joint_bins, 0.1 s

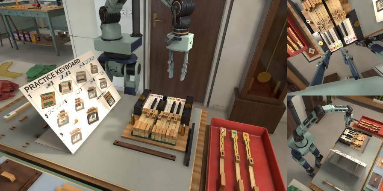R joints -57 48 -1 67 1 64 66, 372 523 213, 0 2 -100, -18 -98 -2, 42. Torso joints 437. Base. Camera 1136 648 579, -79 -30 -54, -35 94 0

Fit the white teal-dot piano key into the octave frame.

131 120 125 132 130 132 135 81 128 128 128 128
